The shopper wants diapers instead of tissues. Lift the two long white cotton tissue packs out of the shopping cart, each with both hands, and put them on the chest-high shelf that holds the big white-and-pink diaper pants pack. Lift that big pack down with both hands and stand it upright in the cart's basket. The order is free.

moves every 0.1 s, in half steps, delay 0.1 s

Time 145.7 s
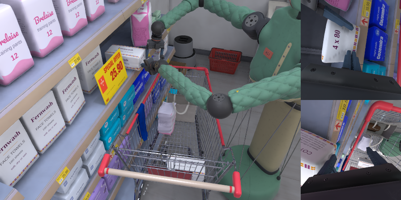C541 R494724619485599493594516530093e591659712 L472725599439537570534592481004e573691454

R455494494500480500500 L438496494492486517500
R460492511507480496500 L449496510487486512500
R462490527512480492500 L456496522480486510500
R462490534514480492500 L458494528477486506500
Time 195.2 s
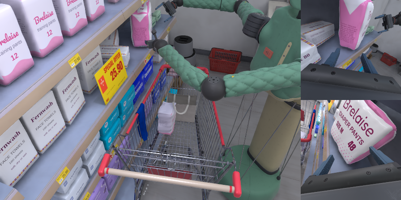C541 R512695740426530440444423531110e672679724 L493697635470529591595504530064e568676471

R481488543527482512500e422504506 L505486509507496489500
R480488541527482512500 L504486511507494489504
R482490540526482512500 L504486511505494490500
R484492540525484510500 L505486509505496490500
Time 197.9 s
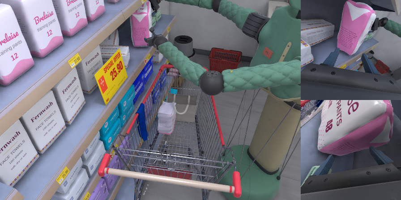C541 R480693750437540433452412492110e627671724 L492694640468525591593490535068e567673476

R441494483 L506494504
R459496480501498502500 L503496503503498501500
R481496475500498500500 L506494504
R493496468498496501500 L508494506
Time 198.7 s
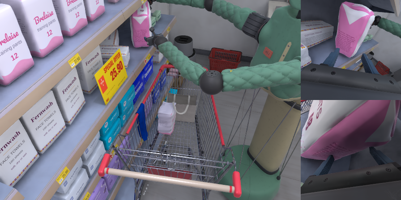C541 R467692739444538427454412489110e613667721 L492694643467523592593490536068e567673478

R487500452499482498500 L502496506503498501500
R494498458497484499500
R499498468499488498500 L507492502
R503496478 L509492501501500502500
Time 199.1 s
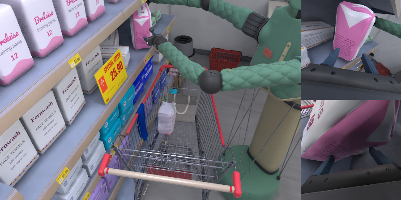C541 R464692732452538421455412486107e607665719 L491694645467522592593490536068e567673480

R505498485
hold
hold
hold
R504500482499496498500
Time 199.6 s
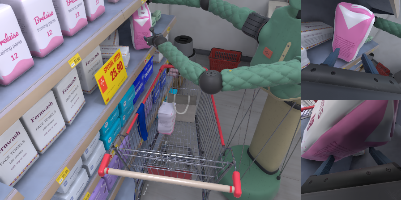C541 R464692732452538421455412485107e606664719 L491694645467521592593490536068e568674480

R501500472499492498500 L506494500
R497502461499488498500 L505494502503498501500
R496502453499484498500 L504494505
R497500448497482499500 L505494507503498501500
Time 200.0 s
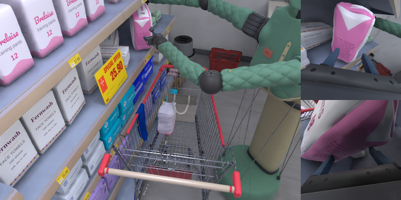C541 R463692728457538418455412483107e602663717 L491694645466520592593490536068e568675481

R496500446497480499500 L505494507
R498500446499480496500 L506494504
R498498448499480496500 L507494502503500501500
R500498447499482498500
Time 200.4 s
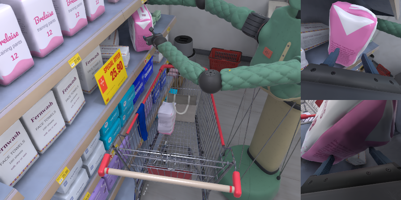C541 R461692720468536412457412479107e595659714 L490694647466519592593490536068e568676482

R503500448499482498500
R507500459499486498500
R506500468499490498500
hold
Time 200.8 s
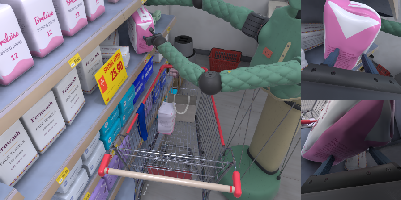C541 R460692712477535409459412476107e590658712 L490694647466518592593490536069e568677482

hold
hold
hold
hold
R505498479 L508492497496498499500
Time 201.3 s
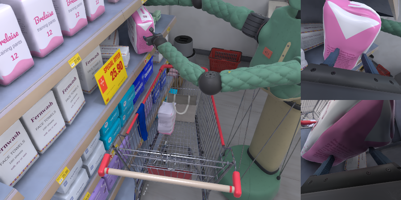C541 R460692712478535409459412476107e590658711 L490694647466518592593490536069e568677482

R503498471 L507490491491498499500
R501498461 L507486483486496496500
R498498452497498499500 L506486475480496492500
R495496443496498499500 L506482468476496492500
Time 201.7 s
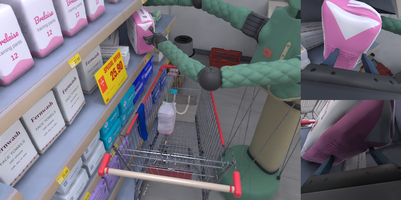C541 R458692708478535409459412476107e590658712 L490693644466526590592490538068e566662480

R492498441497500499500 L505486466475496490500
R492498441497500497500 L503486465473496490500
R492500441 L503488465473496490500
R489502440 L503490465475496490500
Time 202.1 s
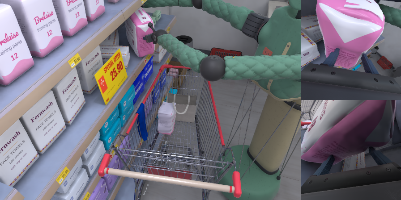C541 R455691699478533408458412478107e590658712 L490691636466545583590491542068e567648477

R489502440 L503494467477496489500
R491500444 L505496466481496490500
R492500448499500498500 L505498466484496491500
R492500460 L507498466487498492500
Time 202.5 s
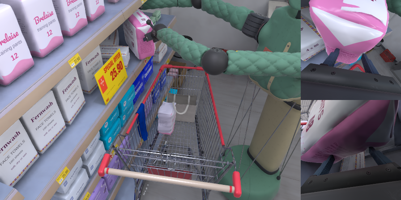C541 R451692689478534408458412478107e589657711 L491691629469560574588490546068e567641475

R495500474 L509500465490498495500
R496500489 L504504469
R499498496500500500500 L499506473
R501498497 L488510479
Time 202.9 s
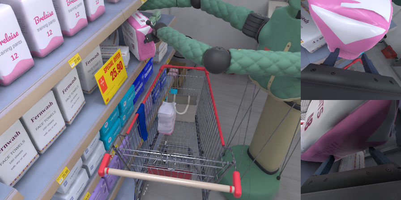C541 R449693687478534409457412477107e586657709 L491692622470565570588490547069e568640471

L480510486
L480508498
R507498491 L482504510
R511498483 L487500517
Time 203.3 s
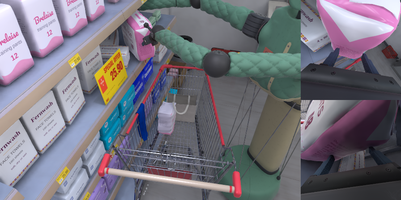C541 R449693687478535409457413477107e586657709 L487694621470565570588490547069e567644472

R515498476 L488500521
R515496471 L490498520
R515496469 L490496519
R515490469 L496492514
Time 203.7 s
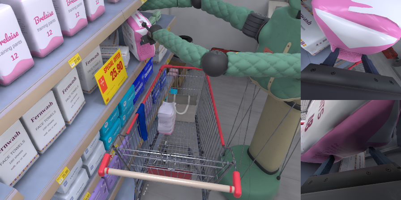C541 R451693685477535409457413477107e589657711 L484694625471565570588490547069e567645477

R515482471 L503486508
R518474472 L506476504
R520468472 L510468503
R518470472 L511470502
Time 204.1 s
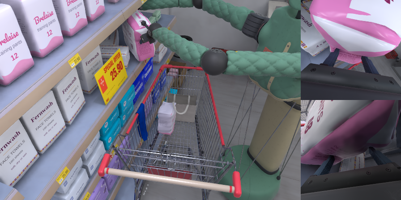C541 R452690683477536409457413477107e593658713 L485691625471566569588490547069e567642476

R515474476 L510474505
R512480479
L503486509
hold
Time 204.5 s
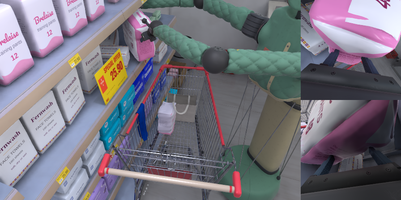C541 R453687681477536410457413477107e594659714 L486688623470566569588490547069e568640475

hold
R509490482 L504492511
R510490481496496499500 L503490509
R514490474 L508490504
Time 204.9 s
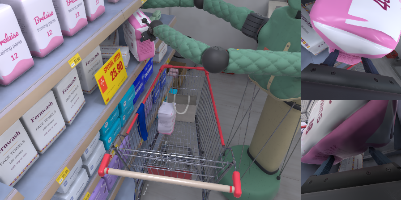C541 R453687682477536409457413477107e594659714 L486688624470567568588491547069e568640475

R516490462496496499500 L513490495505498502500
R526488446496494499500 L525488481503496503500
R533486431494492500500 L535486468503494503500
R541486418494490502500 L545484459503494503500
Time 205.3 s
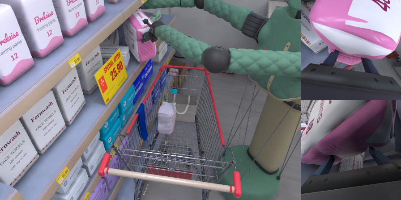C541 R456687676479536409458413476107e598660715 L489688619468566568587491549069e569634468

R545486410496490501500 L550486450503494503500
R547486405496488499500 L551486446503492501500
R545488406494488500500 L550488449503492501500
R543490406494488500500 L550488449503492503500
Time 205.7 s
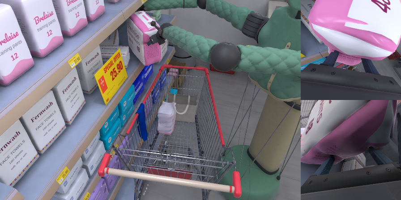C541 R464685660483535408461412474107e602661717 L500687606464566565584492554069e574622454

R545490406494488500500 L550490449503492503500
R545488406494488500500 L550488449503492501500
R547488405496488499500 L549488447503492501500
R547488405496488499500 L551488446503492503500
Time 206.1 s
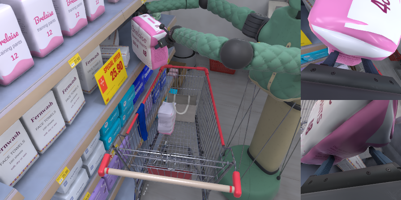C541 R471685644489534407463411472107e604661718 L511686592459566563580493559069e580614441

R547486405494488500500 L550488444503492503500
R548486407494490500500 L549488447503494503500
R548488409496490499500 L547490447501494502500
R548494409496490499500 L546496444501494502500
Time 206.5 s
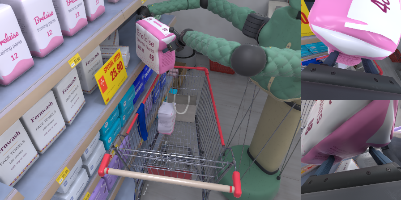C541 R479684627494533406466411471107e604661718 L522685578455566560577495564069e585614426

R547502411 L539502444501496502500
R546514414496498499500 L532514442500500500500
R545524416496502499500 L527526438499502498500
R544536421496506499500 L519538434497506497500
